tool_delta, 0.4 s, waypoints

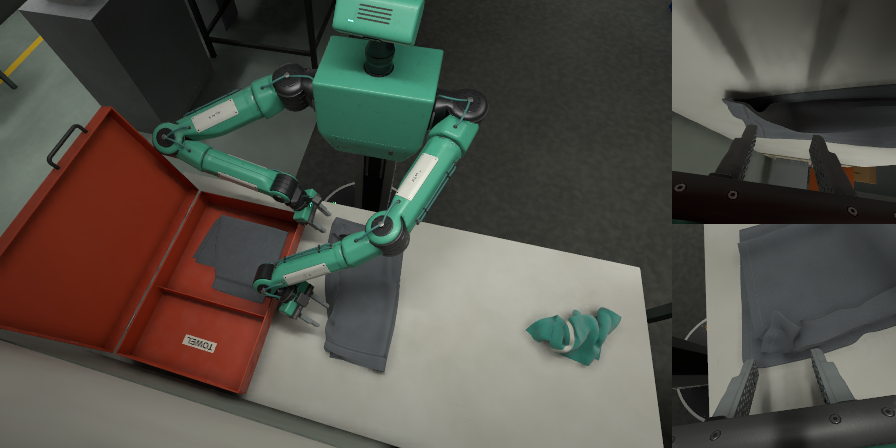R -80 1051 538, 55 83 -14, -26 0 -97, 55. L -92 1077 229, 69 63 -35, 45 0 89, 55. Base. Camera 1944, -3 89 45, 100 4 0

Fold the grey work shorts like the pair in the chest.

R514505480500486500507 L473515482498520498508 B500500500
